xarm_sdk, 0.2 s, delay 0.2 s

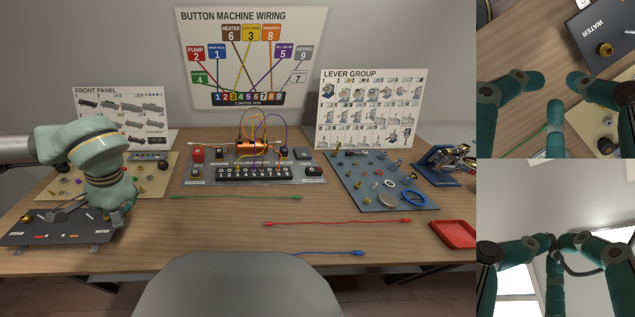R 208 -619 590, 95 -15 -27, 29 69 66, 9, tips 0 -14 145, 10 5 145, -10 5 145. L 330 306 150, 0 30 -96, 0 96 30, 25, tips 0 20 147, 17 -10 147, -18 -10 147. Base. Head 0 42. Camera 106 -2 546, 74 0 -68, 0 -100 0
right.set_servo_cartesian([208.3, -619.5, 590.0, 111.9, 44.5, 96.9])
right.set_gripper_position(53)
right.move_thumb(0.0, -14.1, 145.4)
right.move_index(10.4, 4.9, 145.5)
right.move_middle(-10.4, 5.5, 145.2)
left.set_servo_cartesian([329.9, 306.2, 149.8, 162.8, -0.2, -180.0])
left.set_gripper_position(147)
left.move_thumb(0.0, 20.0, 146.8)
left.move_index(17.3, -10.5, 146.9)
left.move_middle(-17.8, -10.4, 146.7)
base.move(0.0, 0.0, 0.0)
head.move(0.0, 42.4)

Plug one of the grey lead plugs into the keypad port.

right.set_servo_cartesian([219.6, -614.8, 581.5, 112.8, 42.4, 99.2])
right.set_gripper_position(1)
right.move_thumb(0.0, -7.1, 142.7)
right.move_index(-0.6, -0.2, 139.8)
right.move_middle(0.1, 0.0, 139.7)
left.set_servo_cartesian([329.3, 306.8, 149.9, 162.9, -0.1, -180.0])
left.set_gripper_position(145)
left.move_thumb(0.0, 19.9, 146.8)
left.move_index(17.8, -10.9, 146.9)
left.move_middle(-17.9, -10.5, 146.6)
